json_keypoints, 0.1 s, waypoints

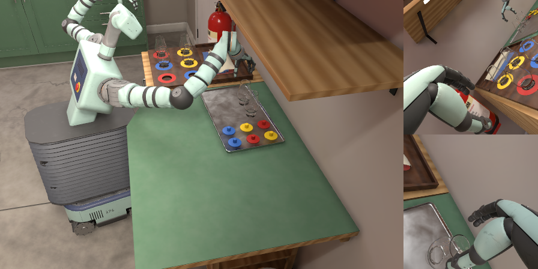R 694 -357 160, 0 0 -100, 99 17 0, 67, tips 13 -1 105, 18 78 106, 4 79 105. L 396 387 222, 34 -25 -91, -73 53 -42, 52, tips 13 -7 105, 18 -71 106, 4 -72 106. Base. Camera 3 -1502 943, 30 70 -65, 92 -40 0
{"right": {"points": [694.2, -357.3, 279.6, 651.1, -364.0, 159.7, 736.5, -349.5, 159.5], "thumb": [12.6, -0.7, 105.0], "index": [17.6, 78.3, 105.8], "middle": [3.5, 78.8, 105.5]}, "left": {"points": [354.6, 416.9, 330.5, 369.4, 406.2, 206.6, 422.0, 367.9, 236.9], "thumb": [12.5, -7.1, 104.6], "index": [17.9, -71.4, 105.9], "middle": [3.5, -71.6, 105.6]}, "base": [0.0, 0.0, 0.000]}

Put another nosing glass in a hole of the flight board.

{"right": {"points": [702.2, -361.9, 267.0, 659.6, -370.4, 147.0, 744.8, -353.5, 147.0], "thumb": [12.7, -0.9, 104.9], "index": [17.5, 78.0, 105.7], "middle": [3.6, 78.3, 105.4]}, "left": {"points": [354.8, 416.9, 330.3, 369.6, 406.6, 206.4, 422.3, 368.3, 236.7], "thumb": [12.6, -6.8, 104.6], "index": [17.9, -71.5, 105.9], "middle": [3.6, -71.8, 105.6]}, "base": [0.0, -0.1, 0.001]}
